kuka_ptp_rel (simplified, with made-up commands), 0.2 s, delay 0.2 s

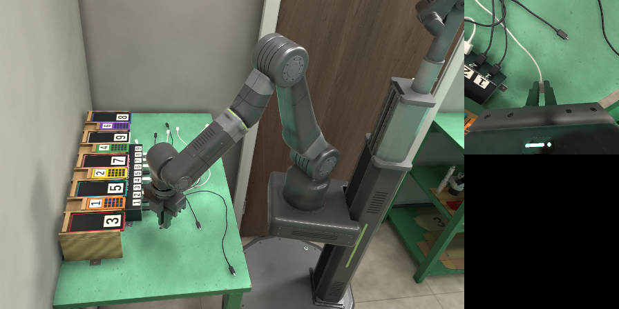R joints -38 39 87 0 53 -24, 490 255 64, 0 0 -100, -88 47 0, 10. Torso joints 357. Camera 335 989 895, -1 -79 -61, -99 -7 11

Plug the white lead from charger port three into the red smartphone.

PTP_REL {A1 0.02, A2 -0.30, A3 -2.98, A4 0.19, A5 3.01, A6 14.23}
GRIP(0.4)
